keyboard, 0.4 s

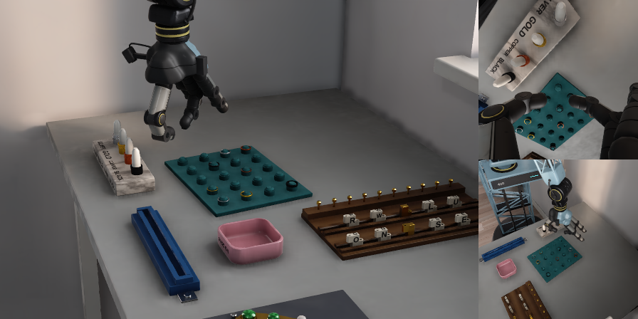R -113 537 1373, 1 100 3, 45 -4 89, 36, tips 0 -31 158, 30 125 157, 0 28 160, -30 122 159. Base. Camera 1390, 0 40 92, 100 0 0

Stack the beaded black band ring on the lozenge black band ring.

> d64 f10 s33 x1 thumb 0 1 -1 ring 0 1 -1
